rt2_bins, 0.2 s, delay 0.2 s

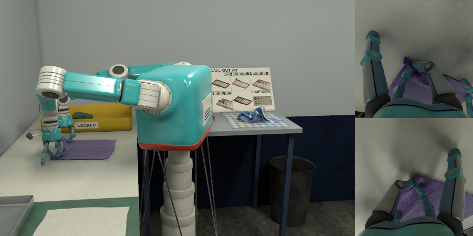R 560 6 13, -1 1 -100, -100 -5 1, 0, tips 0 -4 123, 84 0 118, 0 10 122, -82 0 118. L 497 200 13, -1 0 -100, 100 5 -1, 0, tips 0 5 123, 83 0 118, 0 -9 122, -82 0 119. Base. Camera -384 1455 573, 25 -93 -26, -97 -26 0

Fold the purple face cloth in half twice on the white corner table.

0 122 126 141 128 128 128 255 128 128 128 125 128 130 128 128 128 129 128 128 123 126 141 128 128 128 255 128 128 128 127 128 128 128 128 128 129 128 129 128 128 128
